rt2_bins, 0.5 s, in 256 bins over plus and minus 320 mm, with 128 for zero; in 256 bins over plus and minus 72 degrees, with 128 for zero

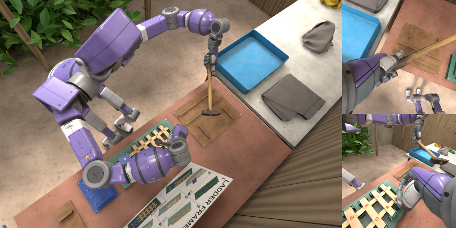R 501 -51 905, -33 0 -95, -1 100 0, 0, tips 17 39 106, 20 50 108, 6 44 68, -10 42 60. L 463 339 951, -48 -57 -67, -70 -21 68, 0, tips 64 -97 78, 22 -39 64, 5 -41 52, -12 -40 46. Base. Camera 584 -341 1770, -14 41 -90, 88 47 8

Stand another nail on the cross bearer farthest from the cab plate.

0 128 128 128 128 128 128 255 128 128 128 128 128 128 128 128 128 128 128 128 128 128 128 128 128 128 255 128 128 128 128 128 128 128 128 128 128 128 128 121 132 126
